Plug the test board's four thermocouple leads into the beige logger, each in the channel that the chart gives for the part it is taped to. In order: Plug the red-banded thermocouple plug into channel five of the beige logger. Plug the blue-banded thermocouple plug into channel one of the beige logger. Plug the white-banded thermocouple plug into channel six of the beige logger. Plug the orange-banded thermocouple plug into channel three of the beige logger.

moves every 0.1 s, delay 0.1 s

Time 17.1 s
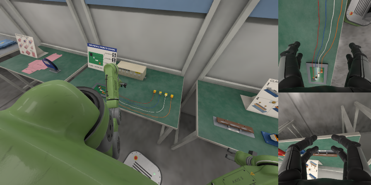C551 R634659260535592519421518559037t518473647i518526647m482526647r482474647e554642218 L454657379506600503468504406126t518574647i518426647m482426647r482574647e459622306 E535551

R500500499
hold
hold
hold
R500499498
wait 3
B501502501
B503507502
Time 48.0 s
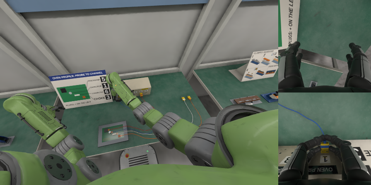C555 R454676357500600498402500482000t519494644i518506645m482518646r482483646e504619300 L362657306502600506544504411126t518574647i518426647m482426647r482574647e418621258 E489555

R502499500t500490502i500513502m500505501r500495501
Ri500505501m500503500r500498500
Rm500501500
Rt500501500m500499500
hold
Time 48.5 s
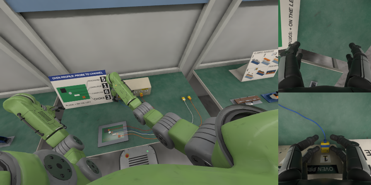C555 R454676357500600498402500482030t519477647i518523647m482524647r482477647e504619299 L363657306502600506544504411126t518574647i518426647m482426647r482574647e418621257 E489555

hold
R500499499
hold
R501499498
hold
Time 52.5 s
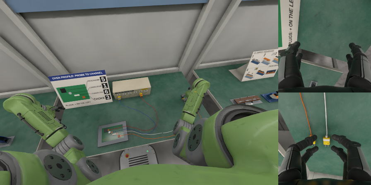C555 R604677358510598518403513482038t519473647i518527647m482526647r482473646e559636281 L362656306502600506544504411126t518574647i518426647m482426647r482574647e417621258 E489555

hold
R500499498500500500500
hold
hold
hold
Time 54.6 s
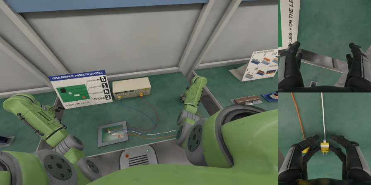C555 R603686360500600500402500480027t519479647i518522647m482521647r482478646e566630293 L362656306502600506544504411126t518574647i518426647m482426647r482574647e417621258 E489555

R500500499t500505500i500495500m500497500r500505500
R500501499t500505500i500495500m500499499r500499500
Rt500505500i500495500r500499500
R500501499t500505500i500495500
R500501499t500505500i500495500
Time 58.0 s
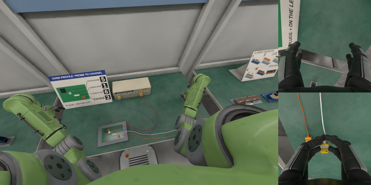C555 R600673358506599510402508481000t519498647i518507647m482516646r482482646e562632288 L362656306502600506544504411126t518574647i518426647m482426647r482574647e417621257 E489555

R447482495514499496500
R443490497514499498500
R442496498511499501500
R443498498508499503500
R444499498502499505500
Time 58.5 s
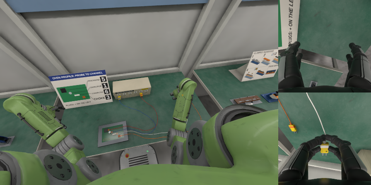C555 R573665357510594532403517483000t519498647i518507647m482516646r482482646e549639271 L362656306502600506544504411126t518574647i518426647m482426647r482574647e418621258 E489555

R444499499496498506500
R444500500490498507500
R443500500487499506500
R443502500485499505500
R443503501484499503500
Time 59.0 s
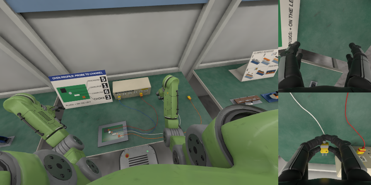C555 R543665356502598521402506480000t519498647i518507647m482516646r482482646e544638273 L362656306502600506544504411126t518574647i518426647m482426647r482574647e418621258 E489555

R446507501484500501500
R451511501486500500500
R464518503491499500500e487491518
R478522505e492499509
R490518508500500501500
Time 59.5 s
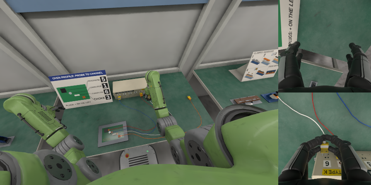C555 R519672357502600498402501478000t519498647i518507647m482516646r482482646e536632286 L362657306502600506544504411126t518574647i518426647m482426647r482574647e418622257 E489555

R496509510
R500503507
hold
hold
hold
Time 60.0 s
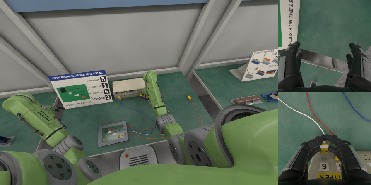C555 R516676360501600498402500479000t519498647i518507647m482516646r482482646e534632289 L362656306502600506544504411126t518574647i518426647m482426647r482574647e418621257 E489555

hold
hold
hold
R502500499
hold
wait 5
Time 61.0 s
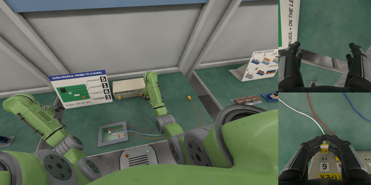C555 R517676360501600498402500478000t519498647i518507647m482516646r482482646e535632289 L362656306502600506544504411126t518574647i518426647m482426647r482574647e418621258 E489555

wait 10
R501499500
R500499502
R499498504
R499498505
R500499505
R500499505
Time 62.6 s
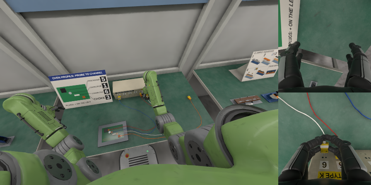C555 R516676362501600498402500478000t519498647i518507647m482516646r482482646e534631290 L362656306502600506544504411126t518574647i518426647m482426647r482574647e418621258 E489555

R500499505
R500499505
R500499505
R500499505
R500499505
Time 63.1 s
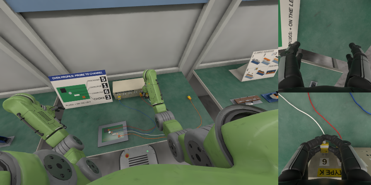C555 R516676365501600498402500479000t519498647i518507647m482516646r482482646e534630293 L362656306502600506544504411126t518574647i518426647m482426647r482574647e418621258 E489555

R500499506
R500499507
R500499507
R500498507
R500498507
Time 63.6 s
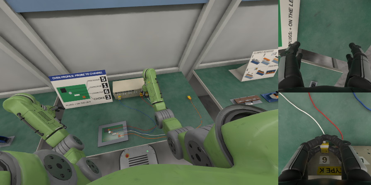C555 R515676368501600498402500479000t519498647i518507647m482516646r482482646e533629296 L362656306502600506544504411126t518574647i518426647m482426647r482574647e418621258 E489555

hold
hold
R501498501
hold
hold
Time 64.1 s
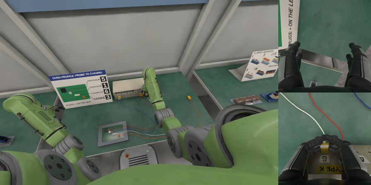C555 R515676369501600498402500479000t519498647i518507647m482516646r482482646e533629297 L362656306502600506544504411126t518574647i518426647m482426647r482574647e418621258 E489555

R501498501
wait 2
R501498500t500528480i500460470m500462477r500539477
Rt500512491i500478486m500476489r500525489
Rt500490498i500503497m500497498r500505498
Rt500482500i500515500m500506501r500496501
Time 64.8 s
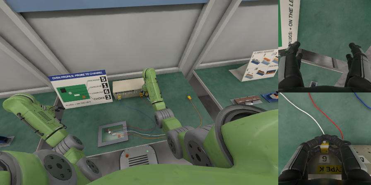C555 R515676368501600498402500479000t519497646i518507647m482516646r482482646e533629296 L362656306502600506544504411126t518574647i518426647m482426647r482574647e418621258 E489555

Rt500482501i500516501m500506501r500495501
Rm500506501
Rm500503500
Rm500501500r500499500
Rm500499500r500501500
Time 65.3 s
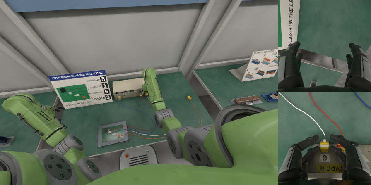C555 R515675368501600498402500478029t519477647i518522647m482523647r482477647e533629296 L362656306502600506544504411126t518574647i518426647m482426647r482574647e418621257 E489555

Rr500501500
R501500498
hold
R500499499
hold
R501499499
hold
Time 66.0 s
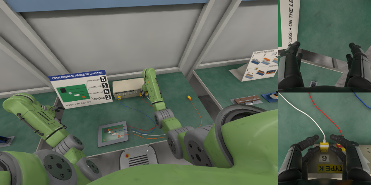C555 R515675368501600498402500478029t519477647i518522647m482522647r482478647e533629296 L362656306502600506544504411126t518574647i518426647m482426647r482574647e418621258 E489555

R502494497
R502483494
R506473489503500501500t500496500i500505500m500505500r500495500
R514466483509500502500
R528470482513500502500
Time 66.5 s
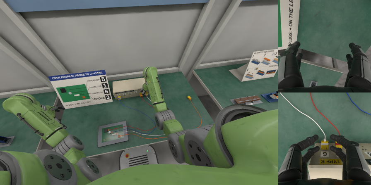C555 R516668365500600502402500478033t519476647i518524647m482524647r482476647e534628293 L362656306502600506544504411126t518574647i518426647m482426647r482574647e418621257 E489555

R543481486514500501500
R554493491514501500500
R558500494515501498500
R558502496515501496500
R557503496514501494500
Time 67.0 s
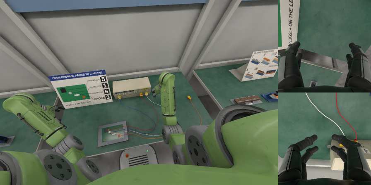C555 R540661361499596528402505480038t519473647i518527647m482527647r482473647e542636277 L362656306502600506544504411126t518574647i518426647m482426647r482574647e417621258 E489555

R556503496510502494500
R556503496505502494500
R557503497501502493500
R557503497499502493500
R557504498499502494500
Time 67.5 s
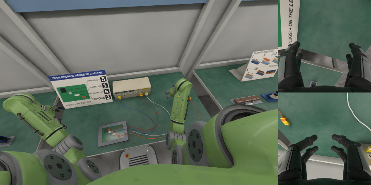C555 R570662360510592539403518483038t519473647i518527647m482527647r482473647e547639268 L362656306502600506544504411126t518574647i518426647m482426647r482574647e418621258 E489555

R557504498499502494500
R557505497499502494500
R556504497499501494500
R555506497498501494500
R554509498498502495500
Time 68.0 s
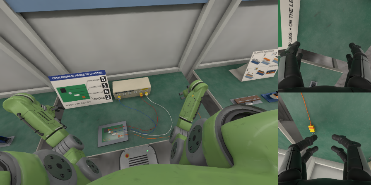C555 R599665359519591537405526485038t519473647i518527647m482527647r482473647e553638272 L362656306502600506544504411126t518574647i518426647m482426647r482574647e417621258 E489555

R548513501495502498500
R537519505491501503500
R524522508488501506500
R512520509487500508500
R504513506490500507500
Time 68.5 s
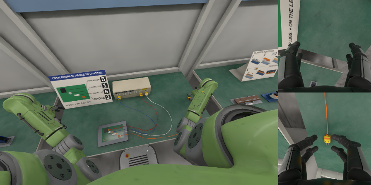C555 R618674360516596523403520483038t519473647i518527647m482527647r482473647e564634283 L362656306502600506544504411126t518574647i518426647m482426647r482574647e417621258 E489555

R500505502
hold
hold
hold
hold
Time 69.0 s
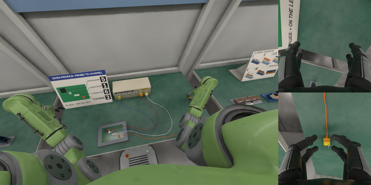C555 R619677361511598517403514482038t519473647i518527647m482527647r482473647e568630289 L362656306502600506544504411126t518574647i518426647m482426647r482574647e417621258 E489555

hold
R499500501
hold
hold
hold
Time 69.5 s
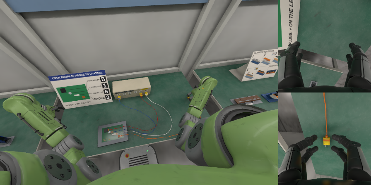C555 R618677362511598517403514482038t519473647i518527647m482527647r482473647e568630289 L362656306502600506544504411126t518574647i518426647m482426647r482574647e417621258 E489555

R500505501497500502500
R499511503494500504500
R499513503492499505500
R500512502491499506500
R501510501492500505500
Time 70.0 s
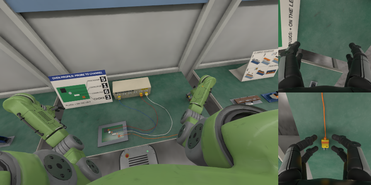C555 R618682363506600508402507480038t519473647i518527647m482527647r482473647e570627293 L362656306502600506544504411126t518574647i518426647m482426647r482574647e417621258 E489555

R501509500493500504500t500503500i500496500m500497500r500503500
R500507499496500503500t500506500i500494500m500495500r500506500
R500503499m500495500
R499502498500500500500t500506500i500494500m500495500r500506500
Rt500505500i500494500m500495500r500506500
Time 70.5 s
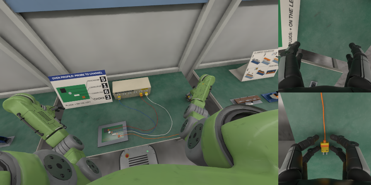C555 R618686363500600500402500480027t519479647i518522647m482523647r482478647e575622299 L362656306502600506544504411126t518574647i518426647m482426647r482574647e417621257 E489555

R500500499t500505500i500494500m500495500r500506500
Rt500505500i500494500m500495500r500506500
R500500499t500505500i500494500m500499500r500501500
R500501499t500505500i500494500
Rt500505500i500494500r500500499
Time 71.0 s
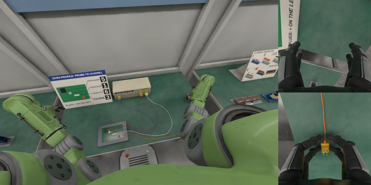C555 R618686363500600500402500480011t519487647i518514647m482520647r482482648e575623299 L362656306502600506544504411126t518574647i518426647m482426647r482574647e417621258 E489555

R500501499t500505500i500494500m500499499
R500501499t500505499i500494499
Rt500505500i500494500
Rt500505500i500494500
Rt500505500i500494500
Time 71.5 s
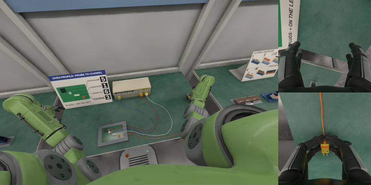C555 R618687363500600500402500480000t519493647i518507647m482520647r482481647e575623299 L362656306502600506544504411126t518574647i518426647m482426647r482574647e417621258 E489555

Rt500506500i500493499
Rt500508496i500488494m500490497r500511497
Rt500520488i500471482m500472488r500528487
Rt500530480i500458468m500459477r500541476
Rt500532478i500455464m500457473r500543472
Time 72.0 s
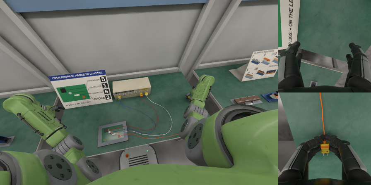C555 R618686363500600499402500480000t519496647i518506648m482518646r482483646e575623300 L362656306502600506544504411126t518574647i518426647m482426647r482574647e417621258 E489555

Ri500456465r500543473
Rm500458474
R500499499
R500491498r500542473
R499480497501500499500
R497468494506500496500
R490461491510500493500
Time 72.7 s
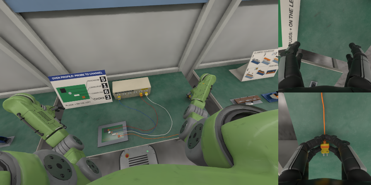C555 R618681362501600501402502480000t519497647i518506648m482518646r482484646e574623298 L362656306502600506544504411126t518574647i518426647m482426647r482574647e417621257 E489555

R475463488512500493500
R460471489513500493500
R450482491514500494500
R446490493514500496500
R444495494513500498500
